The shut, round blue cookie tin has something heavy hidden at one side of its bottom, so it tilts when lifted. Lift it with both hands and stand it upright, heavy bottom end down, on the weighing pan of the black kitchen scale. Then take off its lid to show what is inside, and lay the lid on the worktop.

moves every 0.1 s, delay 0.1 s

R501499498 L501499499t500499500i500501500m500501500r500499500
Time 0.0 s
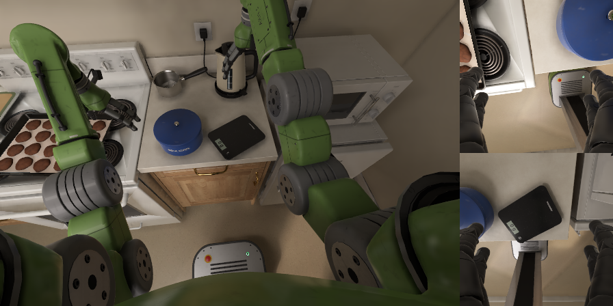C559 R511602388498600501600502510126t518426647i518574647m482574647r482426647e529566316 L401621349502600507600499494126t518574647i518426647m482426647r482574647e429589279

R508501502502501497500t500505500i500495500m500495500r500505500 L501500498501501500500t500495500i500505500m500505500r500495500
R518503509505503493500 L502500498i500505500m500505500r500495500
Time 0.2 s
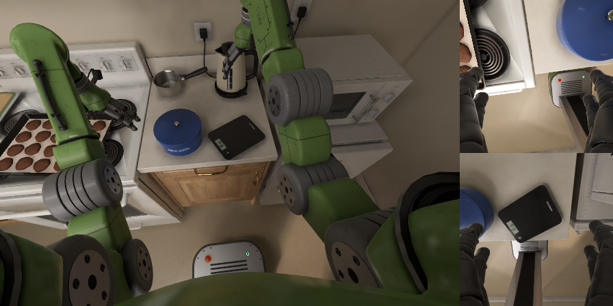C559 R512602389500600502600500509126t518427647i518572647m482572647r482428647e529566316 L401621348502600507600499493126t518572647i518428647m482428647r482572647e429589279

R530504518510506487500t500504500i500496500m500496500r500504500 L503501498503502499500t500496500i500505500m500505500r500495500
R542504526515509482500t500503500i500496500m500496500r500504500 L504502499504504498500t500497500i500504500m500504500r500496500
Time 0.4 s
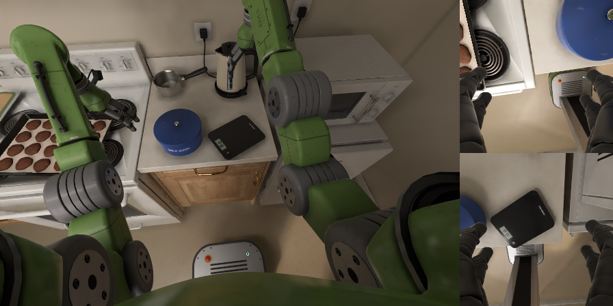C559 R519603393509599509599490504121t518431647i518569647m482569647r482431647e529569317 L402621348502600509600498492121t518569647i518432647m482432647r482568647e429590278

R551499533521510479500t500503500i500496500m500496500r500504500 L505503499505505498500t500497500i500504500m500504500r500496500
R556491539526511476500t500503500 L505503499506505497500t500497500
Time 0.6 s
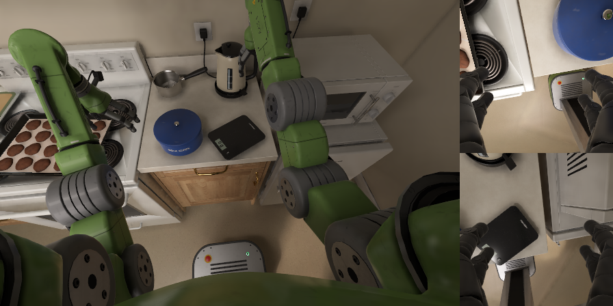C559 R530603401525594521597475494116t518433647i518566647m482566647r482434647e529575318 L403622349504599513599497488116t518567647i518434647m482434647r482566647e429593277

R555480543531510475500t500501500i500501500m500501500r500500499 L505504498507506497500t500501500
R549470544536507476500t500505502i500491502m500491502r500509502 L505505498507506497500t500495502i500510502m500510502r500490502
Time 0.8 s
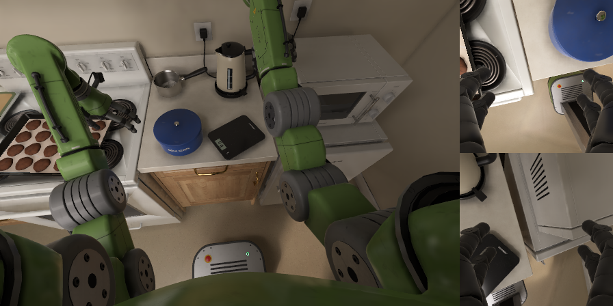C559 R542599411544582538590461480114t518435647i518565647m482565647r482435647e529582319 L404623349507598518599496483114t518566647i518436647m482436647r482564647e429596275

R539460542540504478500t500501500i500499500m500499500r500501500 L506505498507506497500t500499500i500500499m500500499r500500499
R528451540542500479500t500503500i500494501m500494501r500506501 L506505498507507496500t500496501i500505501m500505501r500495501
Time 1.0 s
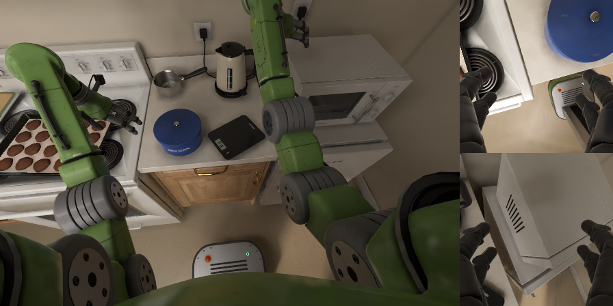C559 R552590421557560556582455465107t518437648i518561648m482561648r482439648e530589319 L405624349510597522598494479107t518563648i518440648m482440648r482560648e429599273

R513444536543494481500t500509500i500487501m500487501r500514501 L506505498508507496500t500501499i500496499m500496499r500504499
R497442530542488483500t500499499i500503499m500503499r500497499e501519496 L506506499508507496500e497523497
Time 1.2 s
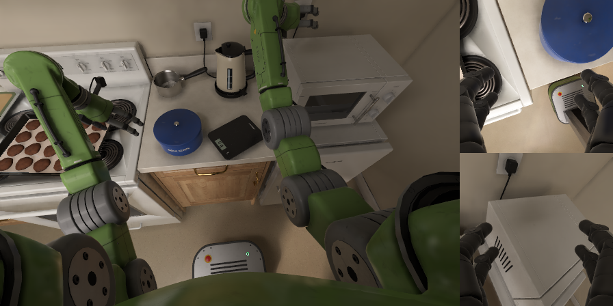C559 R555578430562531572577456453101t518440648i518557648m482557648r482443648e530595318 L406625349515595527596493473107t518563648i518440647m482440647r482560647e429602271

R479444522540481486500e502509493 L506506499508508497500i500496499m500496499r500504499e497522497
R462449515538474487500e503509490 L505506499508508497500e499515494
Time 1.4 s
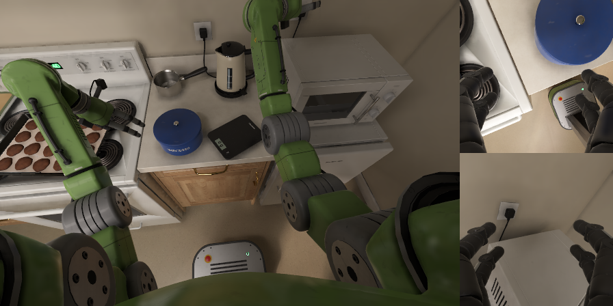C559 R551564436555503584578462450106t518438647i518560648m482560648r482440648e531596316 L408626349519593532594493467111t518564647i518437647m482437647r482563647e428606270

R447458507533469488500 L505506498508507496500
R436472499526464489500 L506506498508507496500
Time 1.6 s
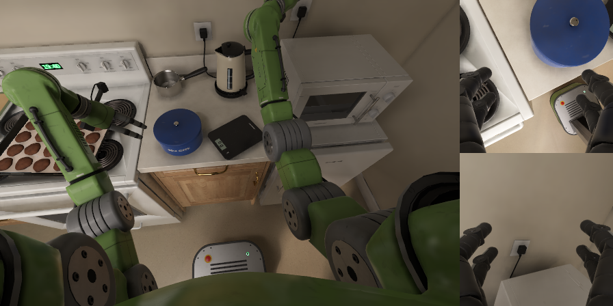C559 R539554439535477591585466459111t518436647i518564647m482564647r482437647e532601312 L409628349523590537592492461112t518564647i518436647m482436647r482564647e429610268

R445485494518469491500 L505505499507506497500
R466495493509481494500 L503502499504504498500
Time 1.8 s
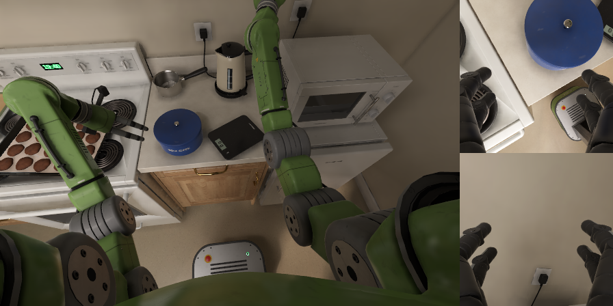C559 R526550438511464592590465475112t518436646i518564647m482564647r482437647e533605311 L410629349527587540590492456112t518564647i518436647m482436647r482564647e429612267

R479500495504488496500 L502501499502502499500
R483502495502489497500 L502501499502501499500
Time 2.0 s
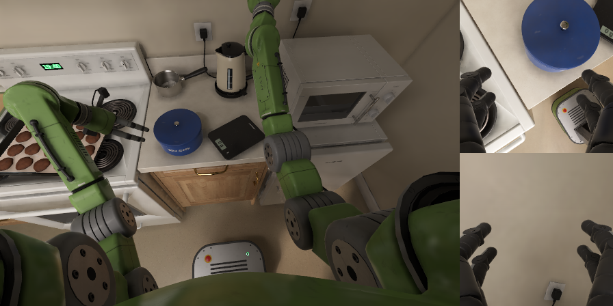C559 R521550437502461592591463482112t518436646i518564647m482564647r482436647e533605309 L410630349528587541589492455112t518564647i518436647m482436647r482564647e429613266

R484501494502490498500 L502501499502501499500
R484501494502491498500 L501500498502502499500
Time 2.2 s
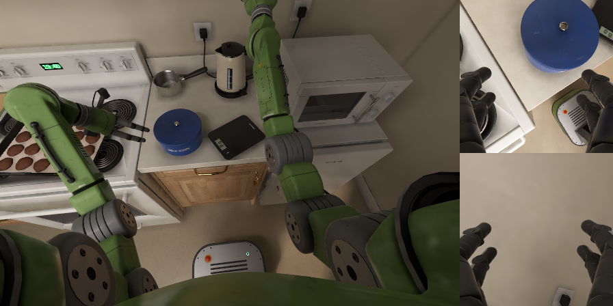C559 R517551436495460591592462488112t518436646i518564647m482564647r482436647e533604308 L410630349530586542588492454112t518564647i518436647m482436647r482564647e429614266

R483501495502491497500e501495498 L501500498
R483501496501491497500 L502501499502501499500
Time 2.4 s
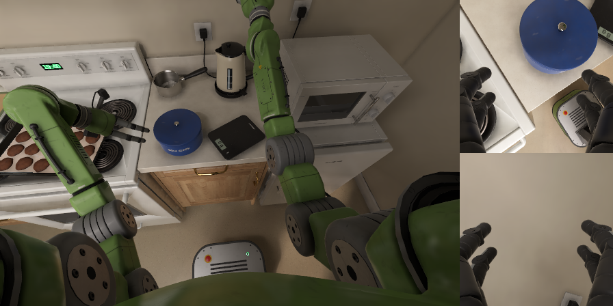C559 R512552435488459590591460494112t518436646i518564647m482564647r482436647e534603307 L410631349531585543588492453112t518564647i518436647m482436647r482564647e428614266

R484503495501491498500 L502501500502502499500
R483507492500490498500 L502501499502502499500
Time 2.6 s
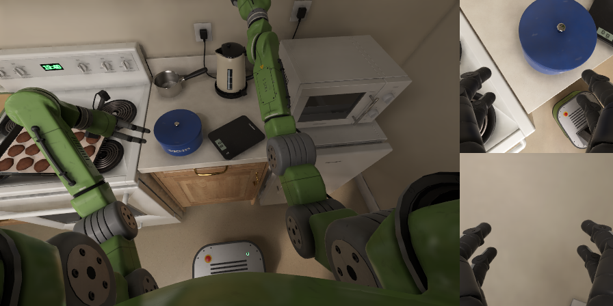C559 R508553435481458589591459500112t518436646i518564647m482564647r482436647e534601306 L411631349532584544587492451112t518564647i518436647m482436647r482564647e429615265

R480509490499489496500 L502501498502502499500
R479510489498488496500 L502501498503502499500
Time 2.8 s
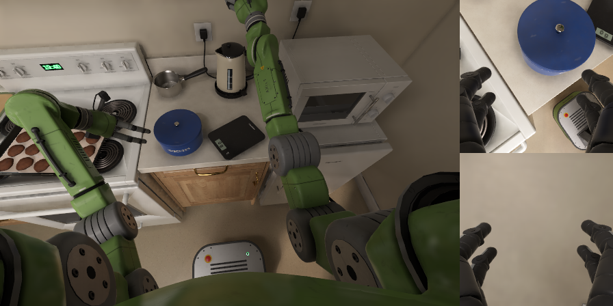C559 R504555433473460588590456507112t518436646i518564647m482564647r482436647e534596303 L411632349533583544586492450112t518564647i518436647m482436647r482564647e429616265

R478511489498487497500 L502501499503502500500
R478511490498487496500 L502501499502502499500
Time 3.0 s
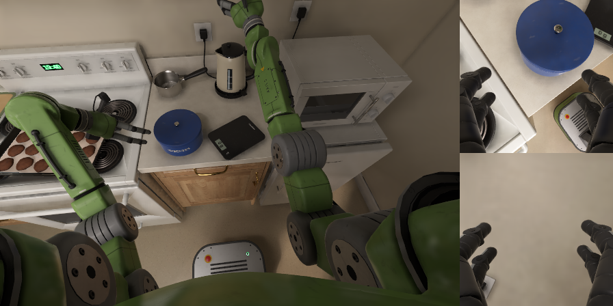C559 R498557431464462585588454516112t518436646i518564647m482564647r482436647e535592302 L411632349534582546585493448112t518564647i518436647m482436647r482564647e429617264

R470522485495483494500e502493497 L503502499503503498500
R460536476490477491500e502502495 L503504499505504498500
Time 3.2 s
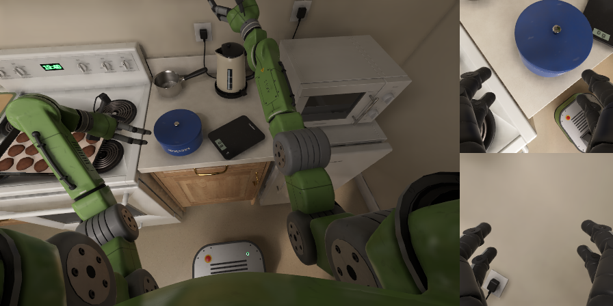C559 R492561427453466581583452528112t518436646i518564647m482564647r482436647e535590300 L412632349536581547584493446112t518564647i518436647m482436647r482564647e428617264

R457549469486474489500e502508494 L503505499506505498500e499506499
R462553465483475488500 L504504499506505498500e499507497
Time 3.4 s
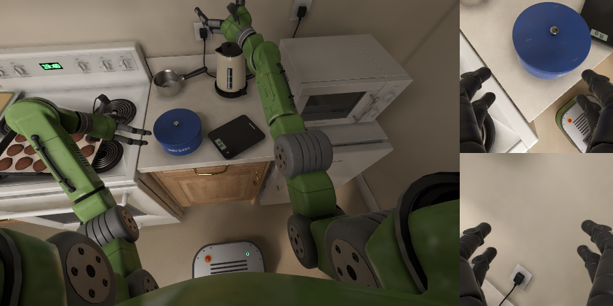C559 R481571421436478574572449547112t518436646i518564647m482564647r482436647e536591298 L413632349539578549582494443112t518564647i518436647m482436647r482564647e429618263

R470557462480477487500 L504504498505505498500
R476559461479479486500 L503504498505505498500
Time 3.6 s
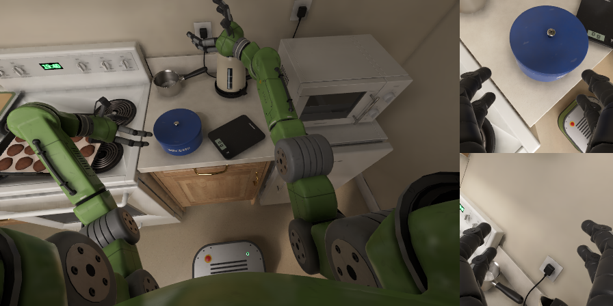C559 R474585412423494564558452566112t518436646i518564647m482564647r482436647e536592296 L413634349542575550580495440112t518564647i518436647m482436647r482564647e429620262

R484561460478481485500 L503504499505504497500
R491561458477483485500 L503503500505504497500
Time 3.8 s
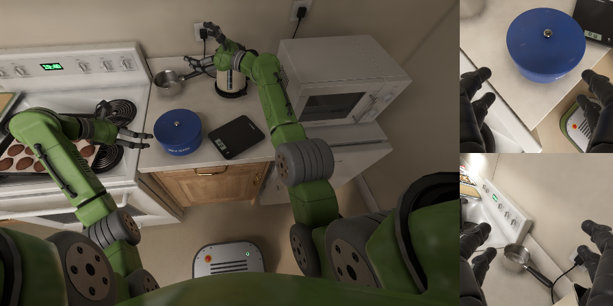C559 R469599404415512552543458580112t518436646i518564647m482564647r482436647e536593295 L414635350546573552578496437112t518564647i518436647m482436647r482564647e428622262

R499560455476485484500 L503504499505504498500
R505558454475486482500 L503504499505504498500
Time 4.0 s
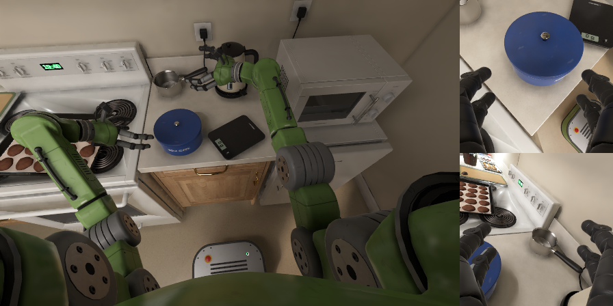C559 R468613393413530538529469591112t518436646i518564647m482564647r482436647e537594293 L414636350548570553575497434112t518564647i518436647m482436647r482564647e428623261

R511553455477488482500 L503503499505504498500
R515546459479491483500 L503503499504504499500
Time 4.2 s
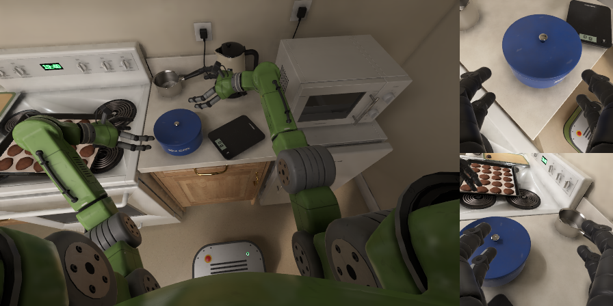C559 R470625383415547524518483597112t518436646i518564647m482564647r482436647e537595292 L415637350551567554573498432112t518564647i518436647m482436647r482564647e428624261

R515536467483494485500 L502503499503503499500
R513526475487495488500 L502502499503502499500
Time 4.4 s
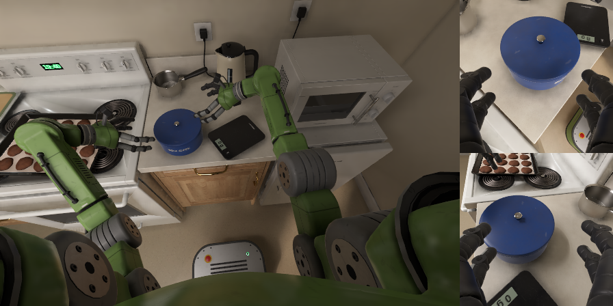C559 R474634376420559514512494599112t518436646i518564647m482564647r482436647e537595291 L415638350553565554571500430112t518564647i518436647m482436647r482564647e428624260

R509515485492497493500
R504505494
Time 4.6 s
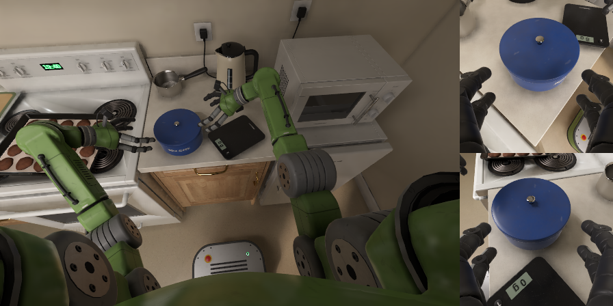C559 R476638372423564508510500600112t518436646i518564647m482564647r482436647e537596291 L416638350554564555571500429112t518564647i518436647m482436647r482564647e428625260

hold
R501499499
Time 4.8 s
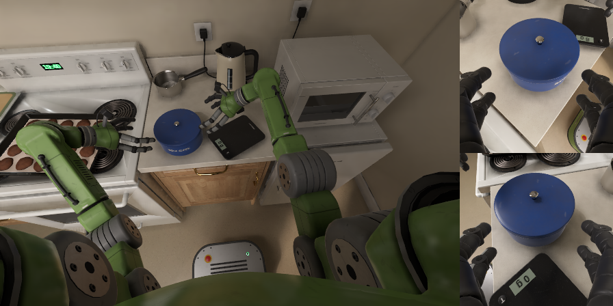C559 R476638372424564507509500600112t518436646i518564647m482564647r482436647e537596291 L416638350554564555571500430112t518564647i518436647m482436647r482564647e428625260

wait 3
R501499498 L501499498
hold
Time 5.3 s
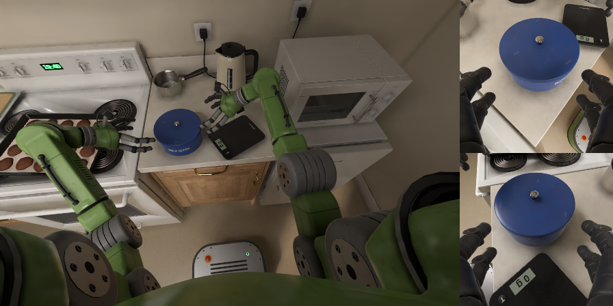C559 R476638372424564507509500600112t518436646i518564647m482564647r482436647e537596291 L416638350554564554571500430112t518564647i518436647m482436647r482564647e428625260

L501499498
R501499499 L501499498500501500500
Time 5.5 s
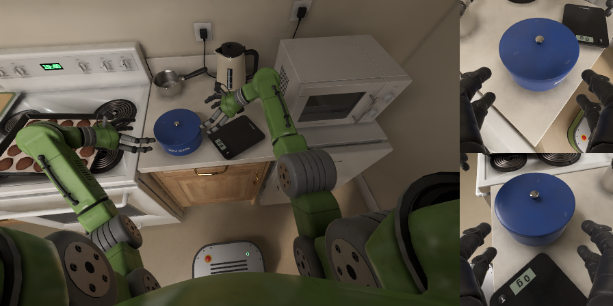C559 R476638371424564507509500600112t518436646i518564647m482564647r482436647e537596291 L416638350554564555571500430112t518564647i518436647m482436647r482564647e428625260

L501499499
R501503499e500505502 L502502500e499499502
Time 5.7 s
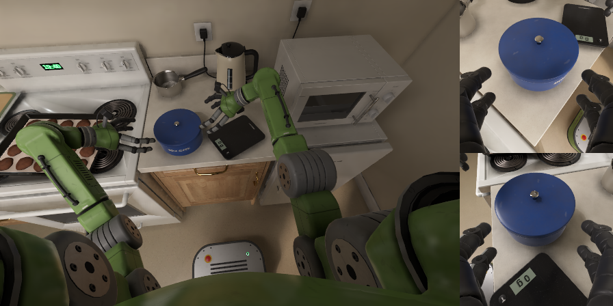C559 R476638371424564507509500600112t518436646i518564647m482564647r482436647e537596291 L416638349554564554570500429112t518564647i518436647m482436647r482564647e428625260

R499514498e500505500 L504514501e503507498
R497527498 L506528501
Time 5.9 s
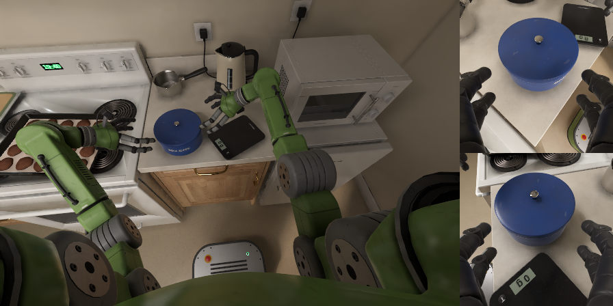C559 R476639371424564507509500600112t518436646i518564647m482564647r482436647e537597291 L416639350554564554570500429112t518564647i518436647m482436647r482564647e429625260

R495539498 L508539502
R493546498 L509546503
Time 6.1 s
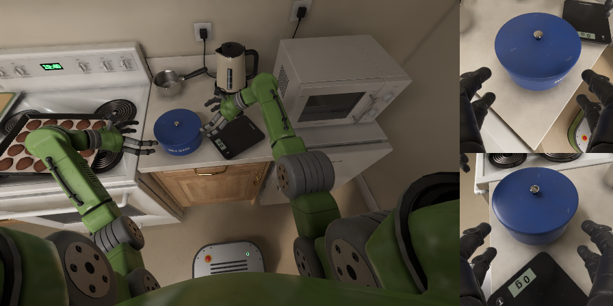C559 R475647371424564507509500600112t518436646i518564647m482564647r482436647e537600291 L417647350554564554570500429112t518564647i518436647m482436647r482564647e430629259

R491545498 L511544506
R489538498 L512538507
